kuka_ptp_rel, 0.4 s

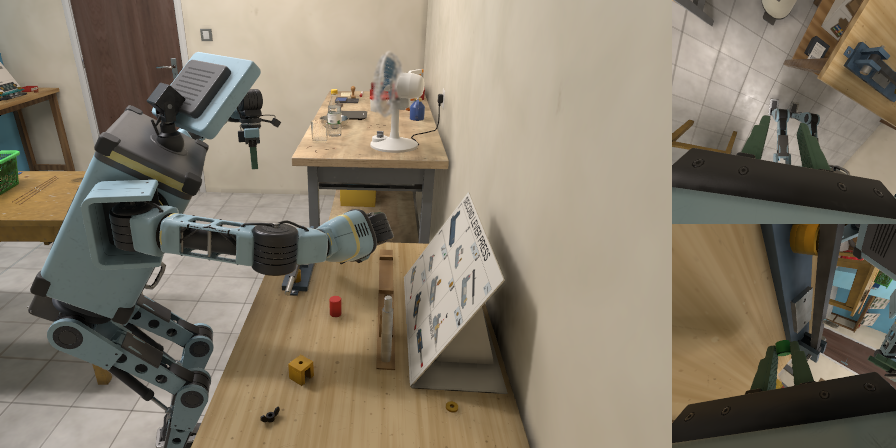R joints 120 30 -99 66 -35 83 -38, 550 -106 57, -45 65 -61, -72 14 68, 19. L joints 141 71 -77 131 -60 98 -114, 354 267 210, 0 -19 -98, 0 -98 19, 39. Torso joints 324. Base. Camera 352 -1320 732, 15 89 -43, 98 -18 -1

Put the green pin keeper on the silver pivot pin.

R: PTP_REL {A1 -0.11, A2 -14.21, A3 -5.64, A4 -16.16, A5 10.68, A6 3.80, A7 35.94}
R: GRIP(9.7)
L: PTP_REL {A1 0.04, A2 -0.02, A3 0.02, A4 0.01, A5 0.03, A6 0.02, A7 0.05}
